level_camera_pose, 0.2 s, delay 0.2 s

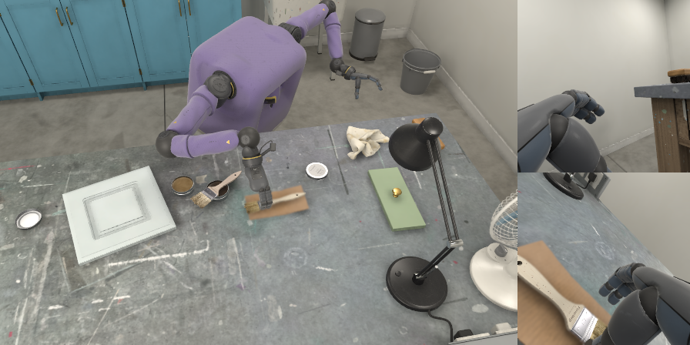R 6 1058 890, 0 100 0, 26 0 -97, 62, tips 17 1 106, 26 79 106, 7 79 106. L 502 1169 1608, 31 64 -70, -87 48 5, 83, tips 17 15 102, 26 -96 105, 7 -96 105. Camera 2010, 0 73 69, 100 1 0
R502765472500600500526500403062t500500500i500500500m500500500 L625792652531564430413548505083t500500500i500500500m500500500

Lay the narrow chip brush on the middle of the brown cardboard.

R501752474508598482525480405062m500499500 L626792652
